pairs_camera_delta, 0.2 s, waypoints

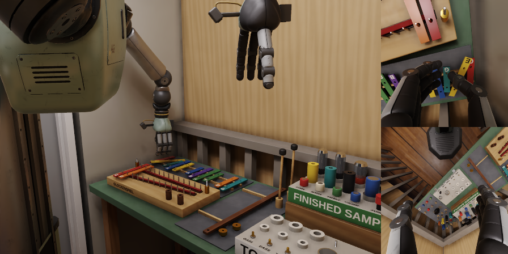R 133 -100 674, 2 97 23, -4 -23 97, 126, tips 0 -75 145, 23 74 147, 0 74 147, -23 74 147. L -125 101 1485, -2 98 21, -44 -20 88, 12, tips 0 16 145, 23 -14 147, 0 -14 147, -23 -14 147. Base. Camera 531, -3 -97 -24

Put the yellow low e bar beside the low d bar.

R: position x=+0 y=+0 z=+0 | L: position x=+19 y=-4 z=+47 rotation rx=+0.4 ry=+6.0 rz=+2.6 grip=-1 thumb thumb_x=+0 thumb_y=-1 thumb_z=+0 index index_x=+0 index_y=+0 index_z=+0 middle middle_x=+0 middle_y=+0 middle_z=+0 ring ring_x=+0 ring_y=+0 ring_z=+1 | base forward=+0 left=+0 turn_left=+0.0
